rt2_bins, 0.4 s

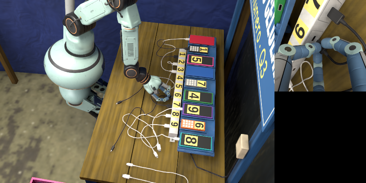R 356 -335 29, 69 -23 -69, -66 20 -72, 7, tips 0 -7 141, 14 3 144, -13 2 144. Base. Camera 81 -1226 1232, 8 61 -78, 99 -15 -1

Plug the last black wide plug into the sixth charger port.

0 132 127 127 123 126 126 255 128 128 128 128 128 128 128 128 128 128 128 128
